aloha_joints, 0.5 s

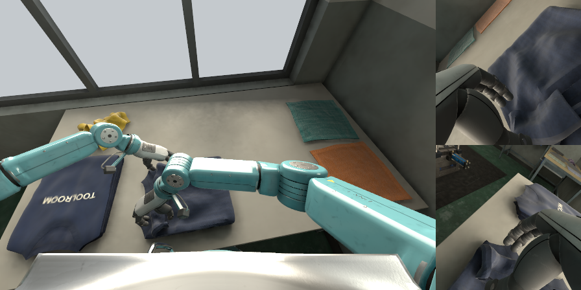R joints 52 -6 -87 82 66 -58 -16, 240 187 825, -20 -4 -98, -17 99 -1, 57, tips 15 11 124, 21 83 125, 4 83 125. L joints 48 53 -66 97 90 -51 -53, 422 205 825, 0 0 -100, -17 99 0, 58, tips 15 -10 124, 21 -83 126, 4 -83 125. Torso joints 337. Base. Head 0 55. Camera 130 1 1382, 57 0 -82, 0 -100 0
[0.835, 0.932, -1.155, 1.696, 1.571, -0.889, -0.917, 0.60, 0.015, -0.010, 0.124, 0.021, -0.083, 0.126, 0.004, -0.083, 0.125, 0.905, -0.101, -1.515, 1.424, 1.161, -1.011, -0.275, 0.60, 0.015, 0.011, 0.124, 0.021, 0.083, 0.125, 0.004, 0.083, 0.125, 0.337, 0.000, 0.000, 0.000, 0.001, 0.959]

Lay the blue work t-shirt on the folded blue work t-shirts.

[0.885, 0.837, -1.181, 1.632, 1.564, -0.930, -0.935, 0.60, 0.015, -0.010, 0.124, 0.021, -0.084, 0.125, 0.004, -0.084, 0.125, 0.903, -0.040, -1.500, 1.481, 1.130, -1.002, -0.220, 0.60, 0.015, 0.010, 0.124, 0.021, 0.083, 0.125, 0.004, 0.083, 0.125, 0.338, -0.001, 0.000, 0.057, 0.003, 0.957]
